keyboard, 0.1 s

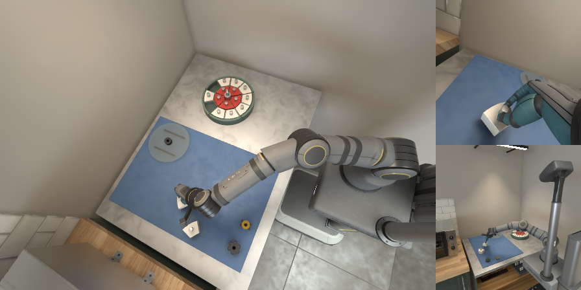R -220 787 92, -26 94 -21, -63 0 77, 3, tips 12 28 105, 13 51 105, 6 37 58. Base. Camera 855, -10 93 36, 99 10 0

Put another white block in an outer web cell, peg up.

> d5 r6 w21 x3
